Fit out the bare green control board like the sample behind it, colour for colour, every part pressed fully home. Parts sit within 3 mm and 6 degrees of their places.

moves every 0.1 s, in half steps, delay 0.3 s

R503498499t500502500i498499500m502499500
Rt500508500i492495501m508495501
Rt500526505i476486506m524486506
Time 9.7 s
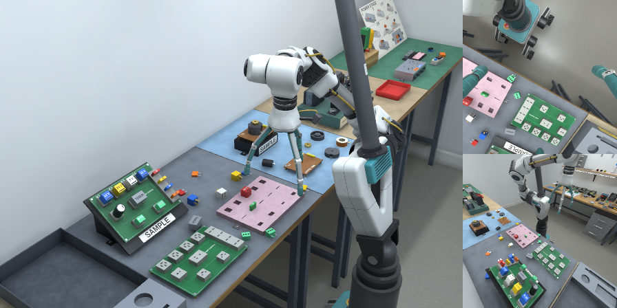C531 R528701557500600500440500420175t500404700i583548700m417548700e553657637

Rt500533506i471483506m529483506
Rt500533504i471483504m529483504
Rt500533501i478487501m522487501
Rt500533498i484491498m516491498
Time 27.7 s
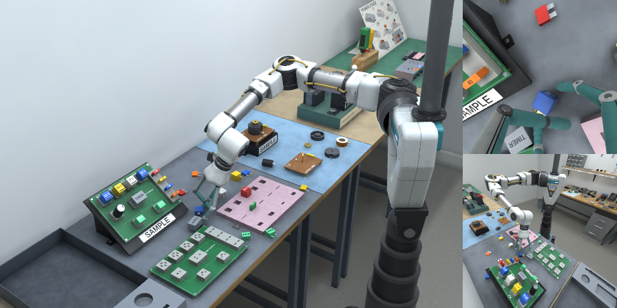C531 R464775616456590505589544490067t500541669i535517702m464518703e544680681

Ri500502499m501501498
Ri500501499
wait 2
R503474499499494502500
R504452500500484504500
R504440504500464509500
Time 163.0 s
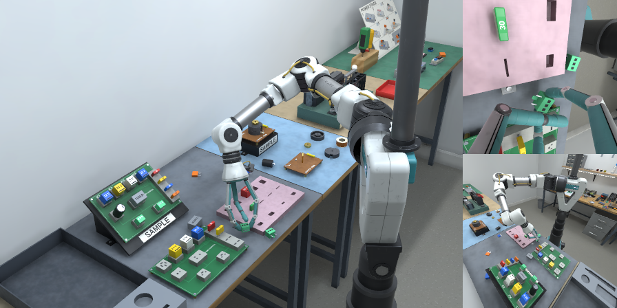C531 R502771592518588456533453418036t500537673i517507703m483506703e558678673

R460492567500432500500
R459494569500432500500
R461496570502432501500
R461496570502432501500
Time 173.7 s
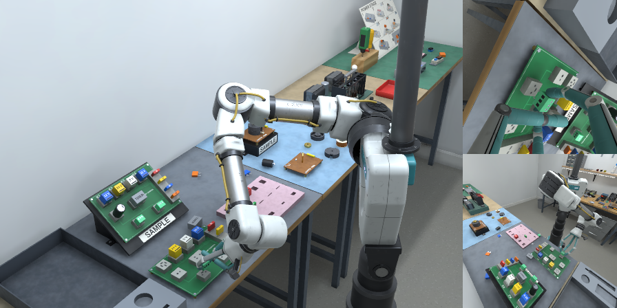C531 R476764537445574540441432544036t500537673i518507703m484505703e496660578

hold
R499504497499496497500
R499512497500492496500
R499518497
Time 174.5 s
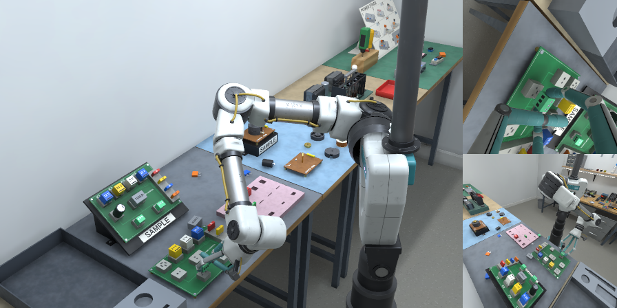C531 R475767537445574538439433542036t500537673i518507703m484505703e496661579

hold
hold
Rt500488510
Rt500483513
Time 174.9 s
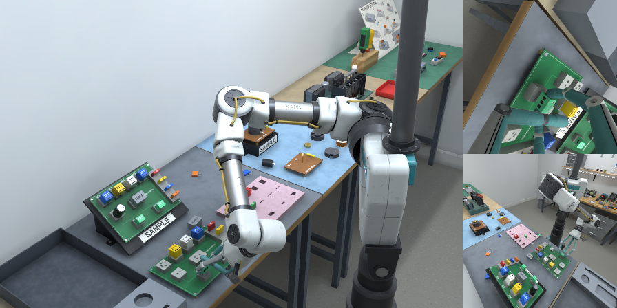C531 R475769537445574538439433542037t500537673i517509703m483508703e496662578

Rt500484512
Rt500491506
hold
hold
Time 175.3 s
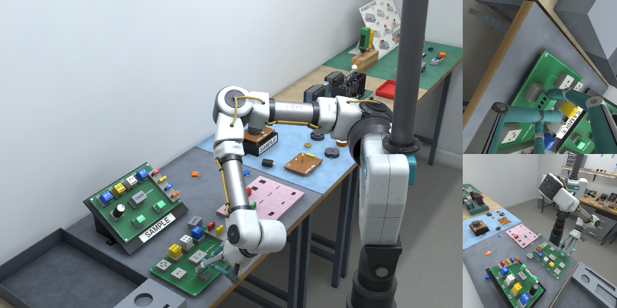C531 R475769537445574538439433542030t500526682i517509703m483508703e496662578

Rt500496503
hold
Rt500499501
Rt500498501
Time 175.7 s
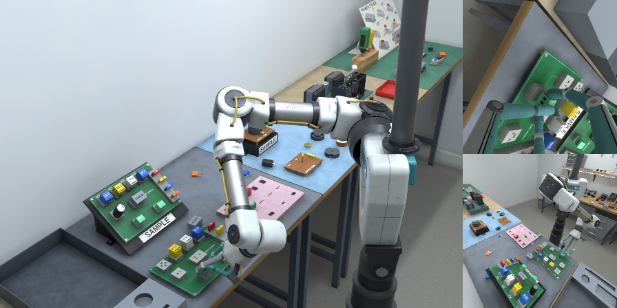C531 R475769537445574538439433542025t500518687i517509703m483508703e496662578

Rt500497502
Rt500495503
Rt500494503
R501504498t500493503
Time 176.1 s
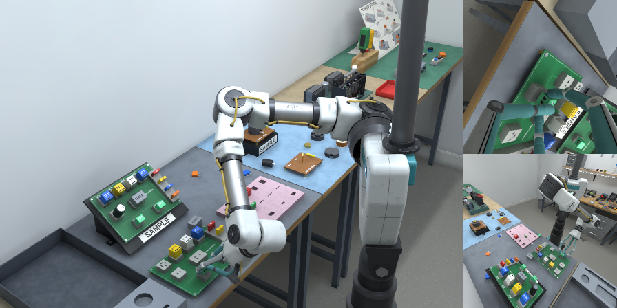C531 R475769537445574538439433542025t500518688i517509703m483508703e496662578

hold
R501506498500500500500
R501510498
R501516498
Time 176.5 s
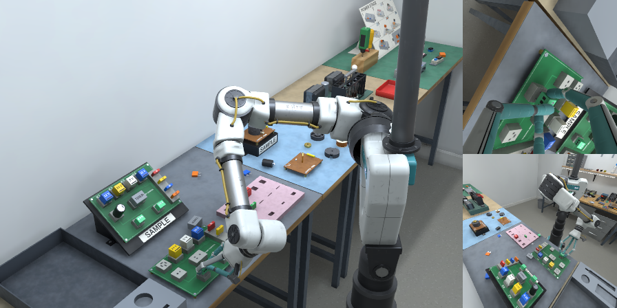C531 R475769537445574538439433542024t500517688i517509703m483508703e496662578

R500520500
R500524500500500500500
R497528501t500499503
R497530501t500496505
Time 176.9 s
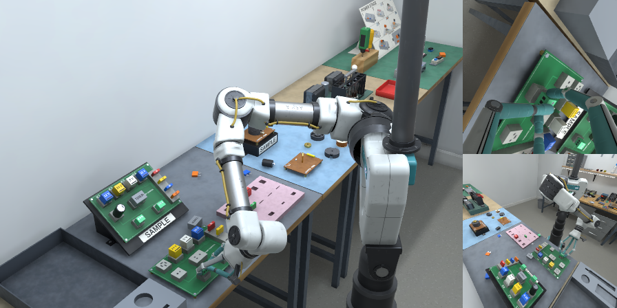C531 R475770536444574538439432541024t500517687i517509703m483508703e496663577

R497530501t500491507
R497530501t500483510
Rt500482511
Rt500482511
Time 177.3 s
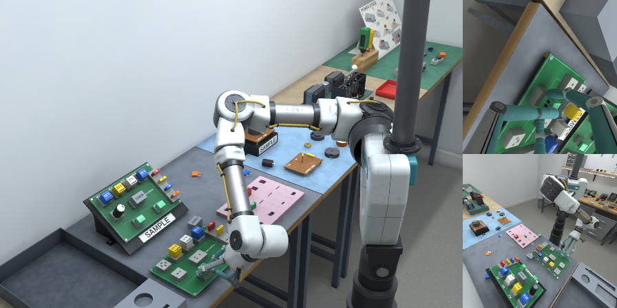C531 R476772536444573539440432541032t500528682i517510704m483510703e496665576

R496510504
R496498503
R496486503
R496480503
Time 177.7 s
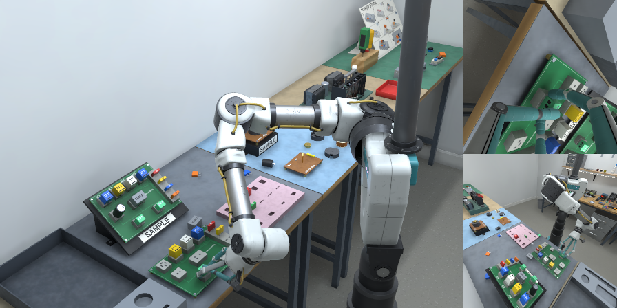C531 R476773536443572539440431541032t500527683i517512704m483511703e496666575

R499482502t500491505i487497497m513498497
Rt500490504i487501497m513501497
Rm513503497
Rt500493502i487503497
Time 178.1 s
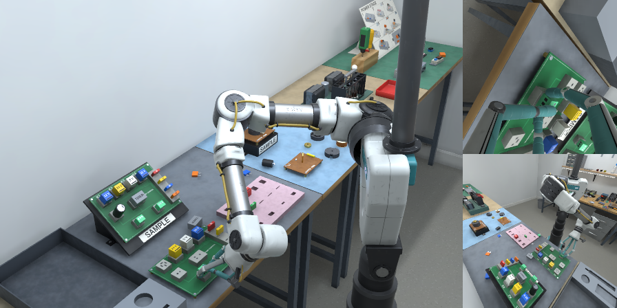C531 R475771536444573539439432541024t500519687i517506703m483506703e496664577

Rt500495502m512503497
Rt500512492i509505500m491505500
Rt500517489i511506500m489506500
Rt500515490i512506500m488506500
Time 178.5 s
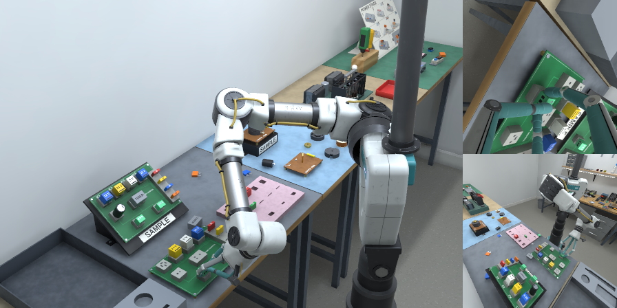C531 R475770537445574538439433542020t500514688i517505703m483505703e496663578

Ri505504499m494504499
Ri499503498m501503498
Ri496502497m503502498
hold
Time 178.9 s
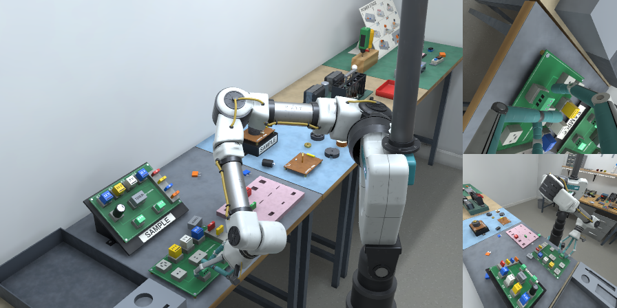C531 R475770537444574538439432542049t500531678i529512703m472511702e496663578

Rm501501499
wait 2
R501482498
R501466498
R501452498
R502452496
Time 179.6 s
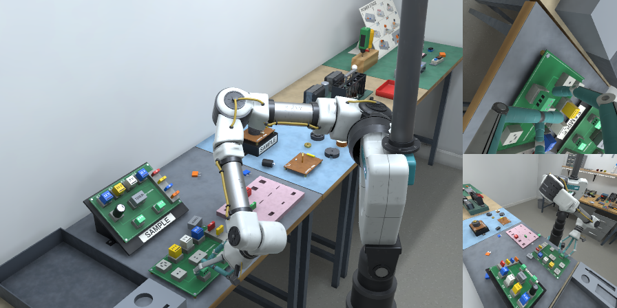C531 R475770537444574538439433542047t500531677i525514700m475514700e496663577

R501464498
R501482498
hold
hold
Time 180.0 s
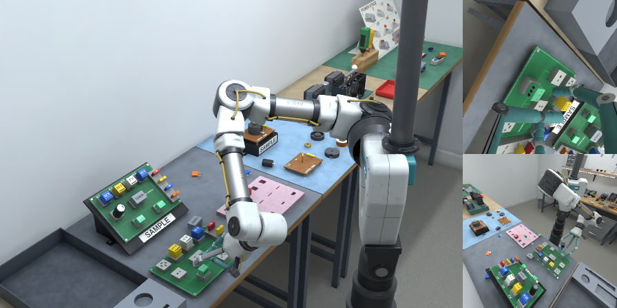C531 R475762537444574538439433542047t500531677i525514700m475514700e497657579

hold
B496492501
B489478501
B482464502
B478458502
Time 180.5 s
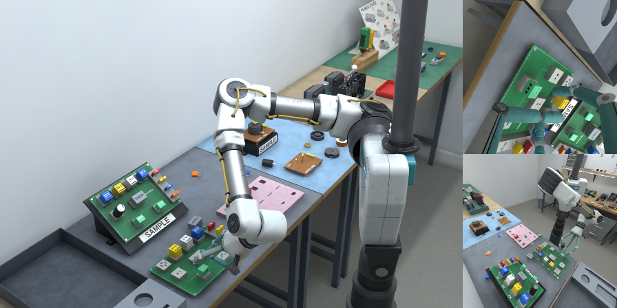C531 R475761537444574538439433541047t500531677i525514700m475514700e497657580

B479459502
B484470502
B492486501
hold
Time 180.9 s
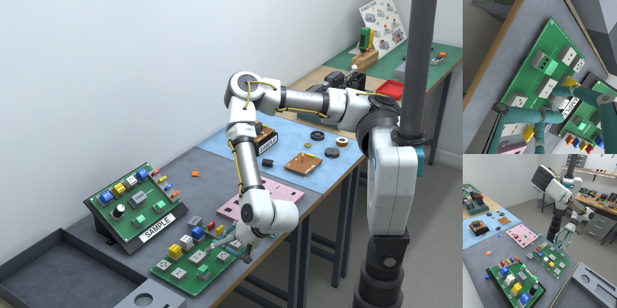C531 R485761550444574538439432541047t500531677i525514700m475514700e505657592

hold
hold
hold
hold
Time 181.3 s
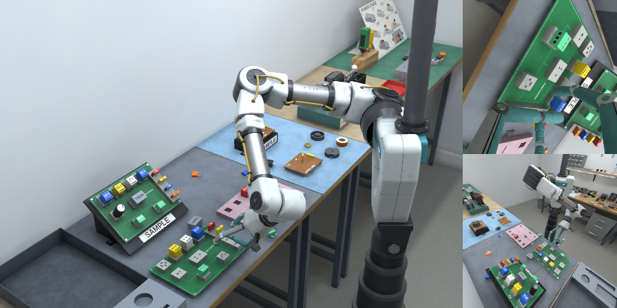C531 R488761556444574537439433541047t500531677i525514700m475514700e510657598

hold
hold
hold
hold
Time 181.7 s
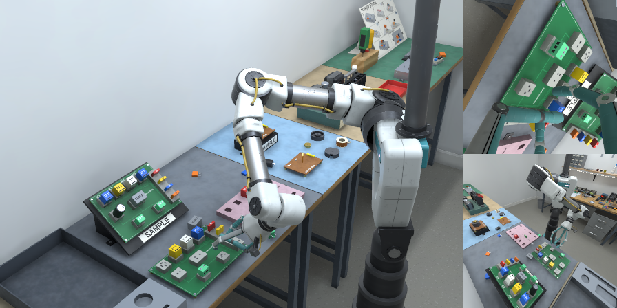C531 R488761554444574538439432541047t500531677i525514700m475514700e509657597

hold
R505498525500504500500
R507498557499506497500
R512496593496510494500
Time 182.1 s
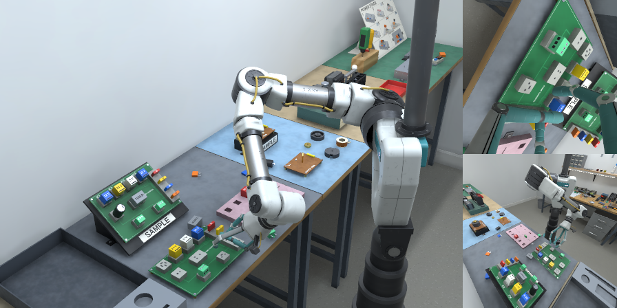C531 R488761555444574538439433541047t500531677i525514700m475514700e510657598

R514496612494510490500
R515496623490512488500
R516496626489512486500
R515494628487510482500
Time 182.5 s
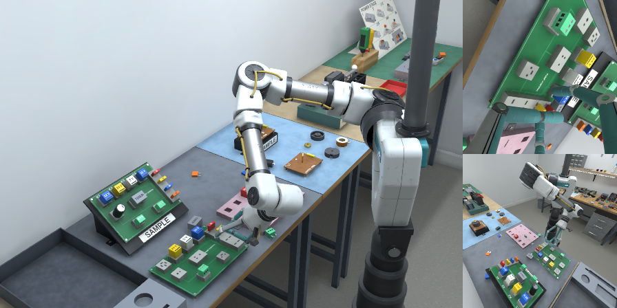C531 R489761566447576539439435544047t500531677i525514700m475514700e510656606

R515494628486510479500
R512494629482508478500
R512496629480508477500e613494677
R512494629477508475500
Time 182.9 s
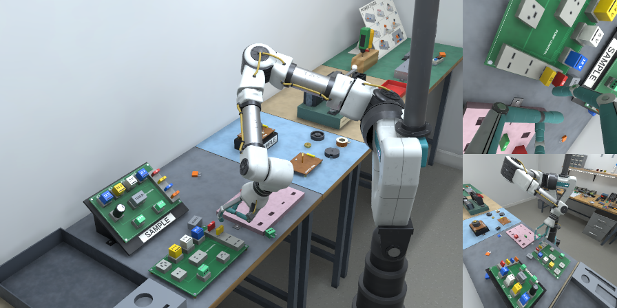C531 R493761589457583536436444553047t500531677i525514700m475514700e516652632

R513494627476508472500e643534661
R511494626474506471500e653562650
R510496628473506469500e647568622
R509496630470506467500e635556592
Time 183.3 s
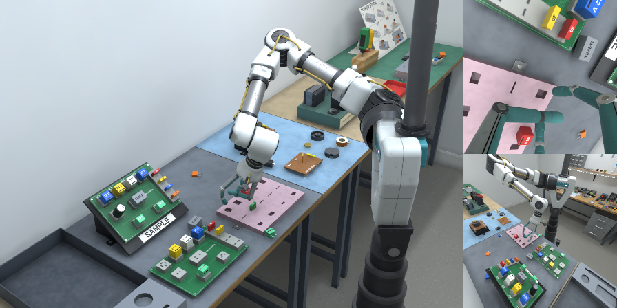C531 R496761614474593524432464564047t500531677i525514700m475514700e541652671

R508496627468504466500
R507498624464504464500
R508498623463502462500
R507500620460502460500
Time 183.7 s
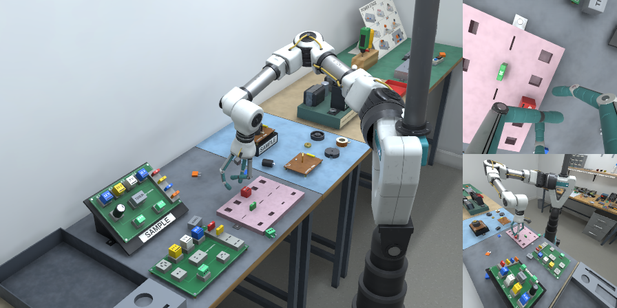C531 R499762634491599509430487570047t500531677i525514700m475514700e561661686

R506502614458502459500
R504506609457502456500
R503508602457500456500
R503510589458500459500
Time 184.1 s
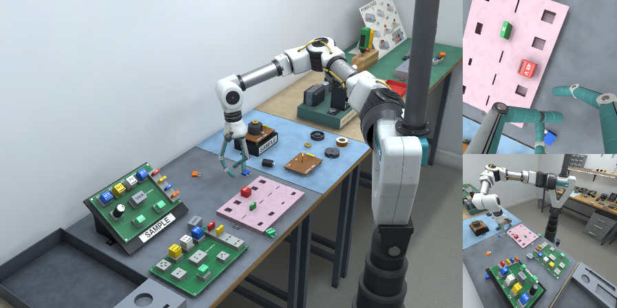C531 R502762657518597481433526570047t500531677i525514700m475514700e573670693

R502512572461500465500
R503514553470500471500
R502514537479500479500
R502508519488500488500
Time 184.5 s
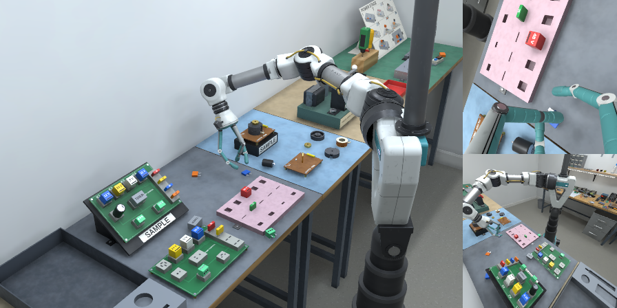C531 R504763672541580457445560558047t500531677i525514700m475514700e560677687

hold
hold
hold
hold
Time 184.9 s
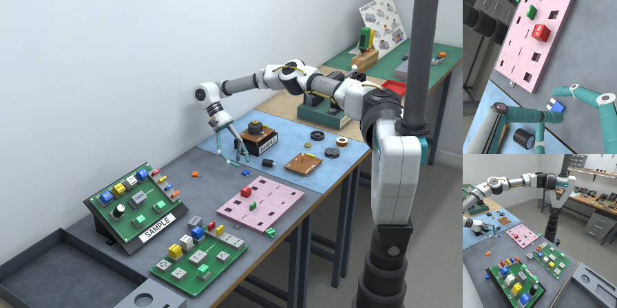C531 R505765677548571449451571551047t500531677i525514700m475514700e550685681

R504498497
hold
R505496498
R505496498
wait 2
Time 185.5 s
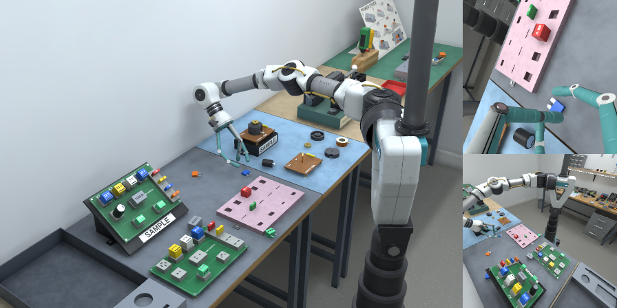C531 R505765677549571449451570551047t500531677i525514700m475514700e550685681

hold
Rt500509493i496498500m504498500
Rt500509492
hold
Rt500502498
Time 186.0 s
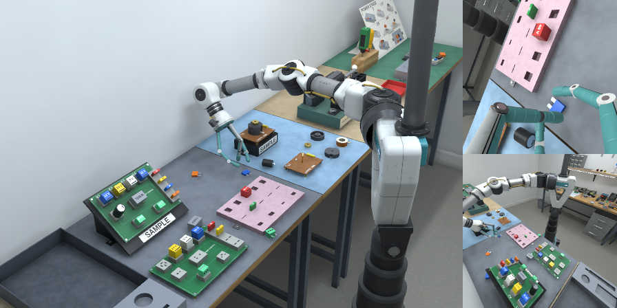C531 R505765677549571449451570551047t500532677i525514700m475514700e550685682

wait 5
R513514502500498500500
R520534505
R521548506500496500500
R516548504
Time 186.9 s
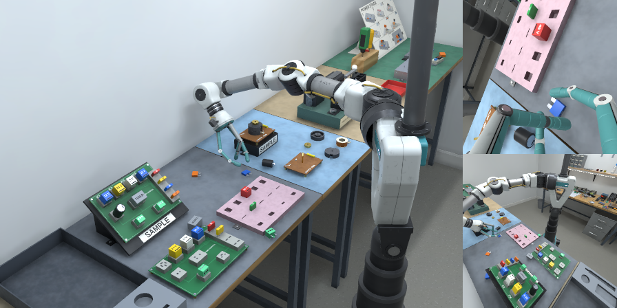C531 R505765677549571449451570551047t500541669i521512700m479512700e550685682

R507540499
R505530498
R504516497
hold
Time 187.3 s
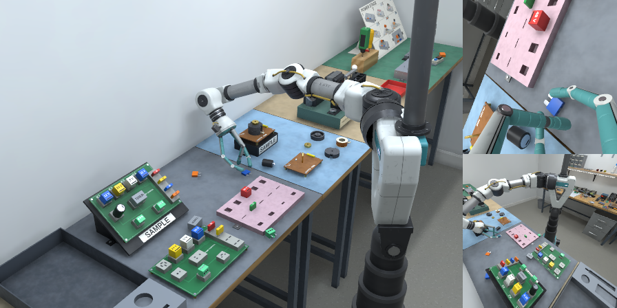C531 R508772678550571450450571550047t500541669i521512700m479512700e550689681

hold
hold
hold
hold
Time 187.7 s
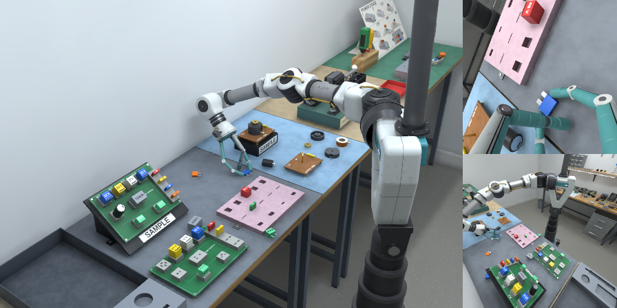C531 R508776678550571450450571550047t500541669i521512700m479512700e549691680

hold
hold
Ri496498499m504498500
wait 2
Ri495498499m505497499
Ri493497499m507497498
Ri491497499m509496498
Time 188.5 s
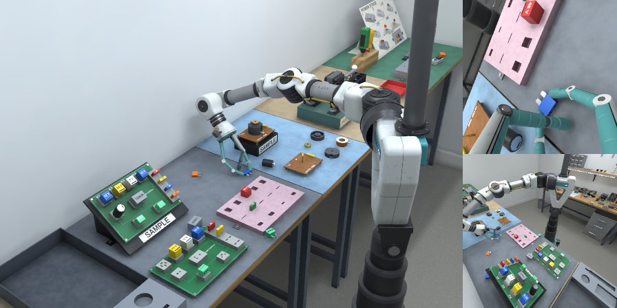C531 R508776678550571450450571550045t500541669i520511700m480511700e549691680

Ri489498499m511497498
Ri488499498m513498497
Ri487499497m514500497
hold
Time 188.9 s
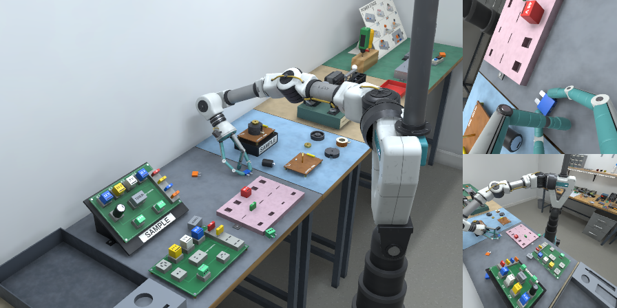C531 R508776678550571450450571550042t500541669i519509700m481509700e549691680

hold
R503472495
R502448487
R498420468
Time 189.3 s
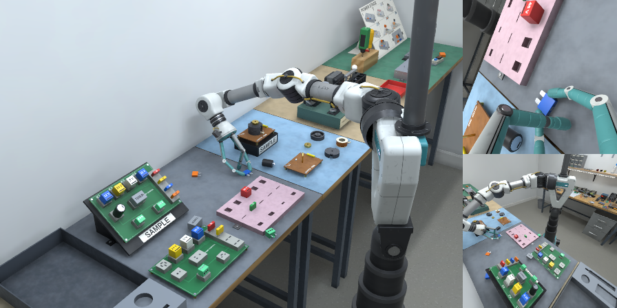C531 R508776678550571450450571550042t500541669i519510701m482510700e549691680

R496410445500498500500
R490420412500496500500
R484438389501494498500e500468500
R481460372e488476492
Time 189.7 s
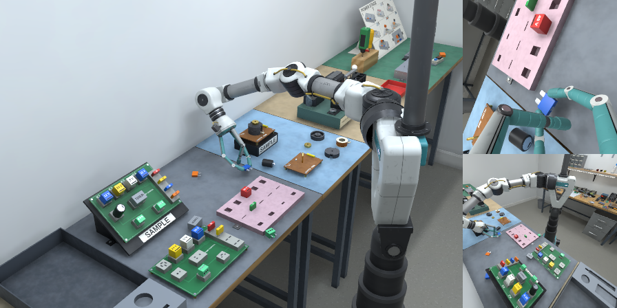C531 R507765674549571450450570550042t500541669i519510701m482510700e553684683

R480474365498496499500e478486487
R481486363498496499500e471496481
R481490363e469500478
R479494362500496500500e461502471
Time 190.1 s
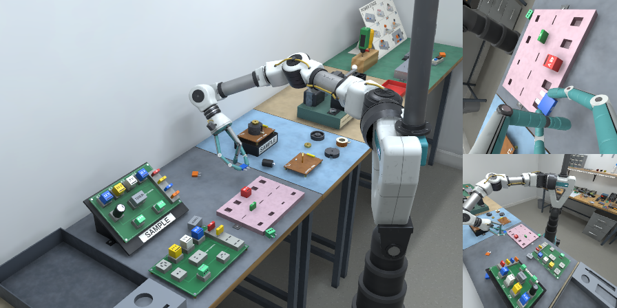C531 R503757654552571452449570549042t500541669i519510701m482510700e553678683

R479494362e456504467
R481496363499496502500e452504463
R480498365497496501500
R481498363
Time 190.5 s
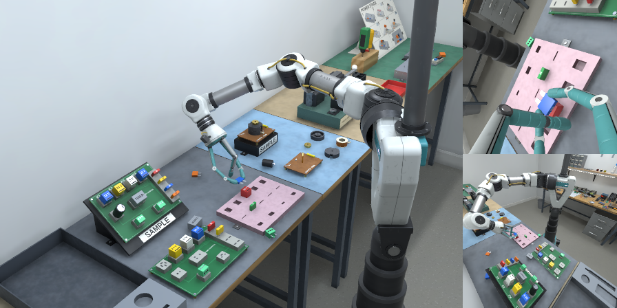C531 R500756632553571454448570548042t500541669i519510701m482510700e548678680

R481500363500496500500
R481500363500496500500e441508439
R479500362500496500500e440506432
R480502365500496500500e439508425
